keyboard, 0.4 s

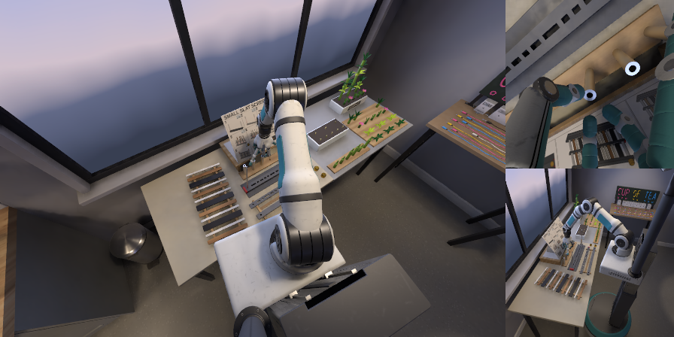R 60 880 694, 0 100 0, -55 0 83, 31, tips 0 -23 146, 111 -36 131, 14 19 147, -13 19 147, -113 -37 129. Base. Camera 1015, 0 83 55, 100 0 0

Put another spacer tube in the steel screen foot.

> f16
